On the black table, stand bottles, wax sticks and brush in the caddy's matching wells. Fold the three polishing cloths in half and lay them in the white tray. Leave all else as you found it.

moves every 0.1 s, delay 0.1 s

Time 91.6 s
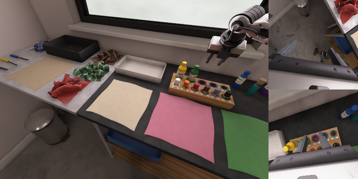C545 R597574367520590538589500455039e616531282 L382562277492597525595500531110e375536197 E492545

R548501492501506498500
R548501491501505498500
R548501491502505499500
R548501491502506499500
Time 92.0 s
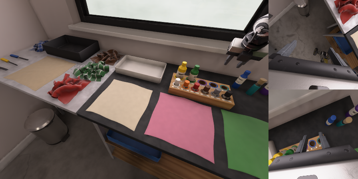C545 R618574364525589539585499448039e621532274 L382562277492597525595500531110e375536197 E492545

R547501491502506499500
R547501491502506499500
R547501491502506499500
R548501491501505498500
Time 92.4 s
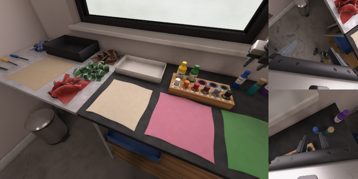C545 R639575360529588539580500440039e624533267 L382562277492597525595500531110e375536197 E492545

R548501491501505498500
R548500491502506498500
R546500491502506499500e500497499
R542501492502505499500e500497502
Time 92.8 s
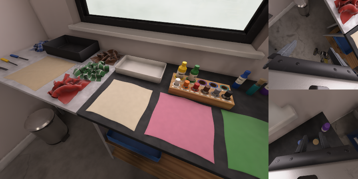C545 R660575356534586538575499434039e625533265 L382562277492597525595500531110e375536197 E492545

R536501494502504499500e499499504
R526501495501503499500e499501505
R515500497e500500503
R507500499500501499500
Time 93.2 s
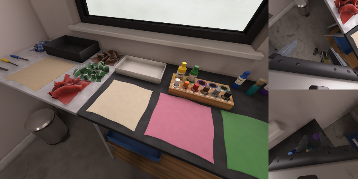C545 R674576353537585538571500430039e624533267 L382563277492597525595500531110e375536197 E492545

hold
hold
hold
R500502500
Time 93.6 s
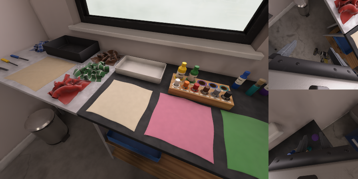C545 R675576353537585537571500429039e624533267 L382563277492597525595500531110e375536197 E492545

R500506501
R501511501
R501516501
R500518501
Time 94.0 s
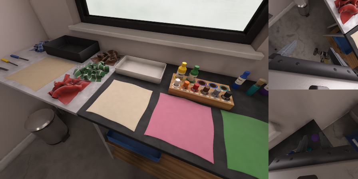C545 R675580354538585537571500429039e624533268 L382563277492597525595500531110e375536197 E492545

R500518501
R500513500
R500508500
R500504500
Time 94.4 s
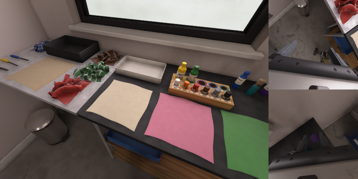C545 R675586354538585537571500429039e624535268 L382563277492597525595500531110e375536197 E492545

R500502500500499500500
R500500500
hold
R500499500500500500495
hold
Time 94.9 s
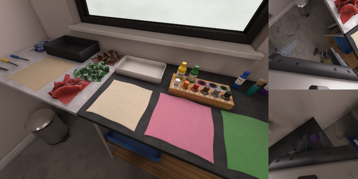C545 R675587354537585538571500430039e624535268 L382563277492597525595500531110e375536197 E492545

R500500500500500500495
R500500500500500500495
hold
R500500500500500500495
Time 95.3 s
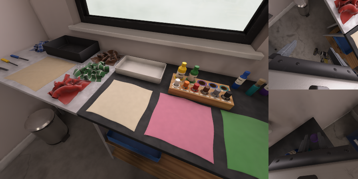C545 R675587354537585538571500430029e624535268 L382563277492597525595500531110e375536197 E492545

hold
R500500500500500500495
hold
R500500500500500500495
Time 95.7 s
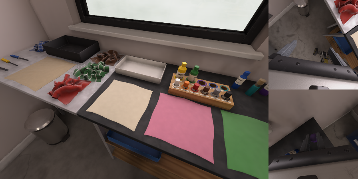C545 R675587354537585538571500430021e624535268 L382563277492597525595500531110e375536197 E492545

hold
R500500500500500500495
hold
R500500500500500500504
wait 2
R500496500
R499490499
R496481495
R492476490
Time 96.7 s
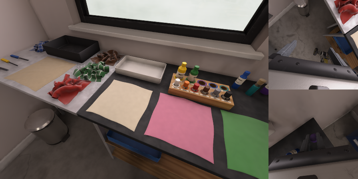C545 R675584354537585538571500430021e624535268 L382563277492597525595500531110e375536197 E492545

R485478480500499500500
R478484472500497501500
R472487470500496501500e509499459
R468488474500497500500e506501465
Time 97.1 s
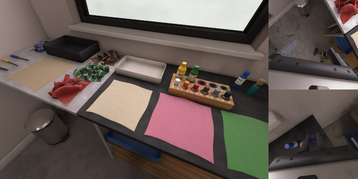C545 R667575344536585539573500432021e628532256 L382563277492597525595500531110e375536197 E492545

R463491485500496500500e503502477 Le501498499
R458493496500495501500
R457497507499494501500
R458499514499493500500
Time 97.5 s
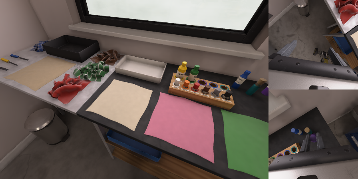C545 R651571339534584542577500437021e629532245 L382562277492597525595500531110e375535197 E492545

R458500518500493500500
R459500519500493501500
R459500519500494501500
R459500519500495500500
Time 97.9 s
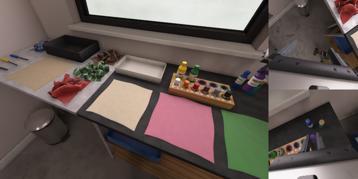C545 R633571346529585544583500445021e629532250 L382562277492597525595500531110e375535197 E492545

R460500518500495500500
R460500518500494500500
R460500518500494500500
R459500518500494500500e492498526
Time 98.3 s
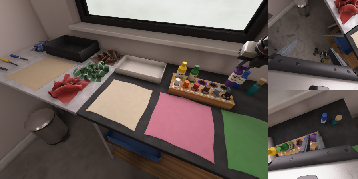C545 R616571354526585546588500452021e627532260 L382562277492597525595500531110e375535197 E492545

R459499519500495500500e490496526 Le499500500
R461500518500495500500
R466502516500495500500
R473505512500496500500
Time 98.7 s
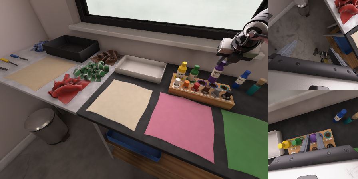C545 R598571362522585548591500459021e622531272 L382562277492597525595500531110e376535197 E492545

R485507507
R495508502
R499506500
hold
